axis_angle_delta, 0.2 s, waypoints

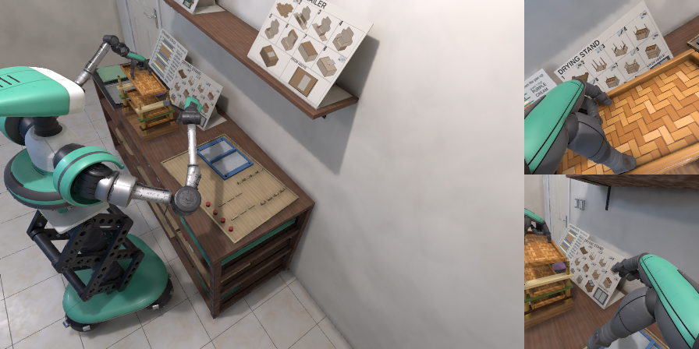R 531 -55 392, 10 64 -77, 84 36 41, 96, tips 15 -12 123, 21 106 124, 4 106 125, -13 107 122, -28 104 102. L 638 422 323, -1 -11 -99, -98 19 -1, 59, tips 18 6 124, 16 -93 126, 6 -43 74, -10 -40 66, -22 -40 59. Base. Camera -170 -962 1191, 59 37 -72, 63 -77 12

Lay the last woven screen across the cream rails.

right position: 0.0 0.0 0.0; thumb: 0.0 0.0 0.0; index: 0.0 0.0 0.0; middle: 0.0 0.0 0.0; ring: 0.0 0.0 0.0; little: 0.0 0.0 0.0
left position: -0.1 -0.2 -3.1; rotation: 0.99 -0.12 0.08 6.0; gripper: 8.5; thumb: 0.1 1.6 -0.6; index: 0.0 -1.7 -0.5; middle: 0.0 0.0 -0.1; ring: 0.0 0.0 0.0; little: 0.0 0.0 0.0
base: 0.0 0.0 0.0
